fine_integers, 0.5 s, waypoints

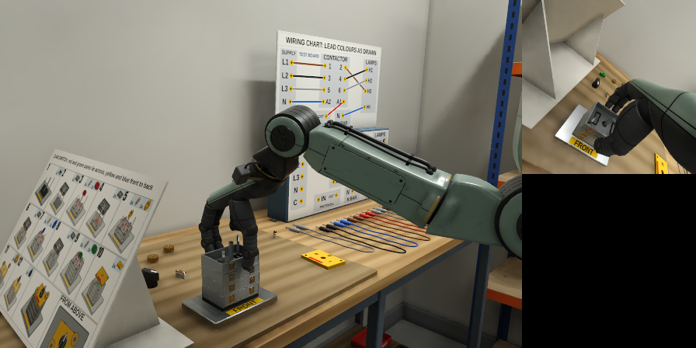R 430 289 113, 1 0 -100, 92 38 1, 69, tips 20 12 148, 31 100 150, 8 100 150, -13 48 79. Base. Camera -262 517 399, 91 -37 -19, -38 -93 2
43009,28872,11302,17437,26028,53,6922,1960,1151,14846,3083,9973,14986,829,9994,15006,-1318,4838,7917,0,0,0

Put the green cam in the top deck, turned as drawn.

44489,29958,16000,17325,26095,91,5339,1964,2097,14847,3082,9050,14987,829,9067,15007,-1313,4835,7963,-22,0,-3
